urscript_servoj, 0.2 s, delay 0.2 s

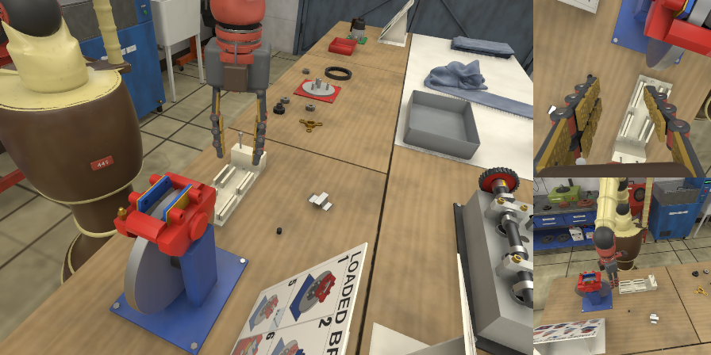R joints -11 24 19 78 0 59 58, 677 123 293, 0 0 -100, -73 -68 -1, 51. Torso joints 255. Base. Camera 1014 -165 605, -51 56 -65, 70 72 7
servoj([-0.1845, 0.4168, 0.3248, 1.3585, 0.0051, 1.0306, 1.0075])
rq_move(156)
set_torso([0.255])
set_base([0.000, 0.000, 0.0000])

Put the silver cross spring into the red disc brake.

servoj([-0.3288, 0.4989, 0.3415, 1.3095, 0.0080, 0.9870, 0.7707])
rq_move(117)
set_base([0.000, 0.000, 0.0001])
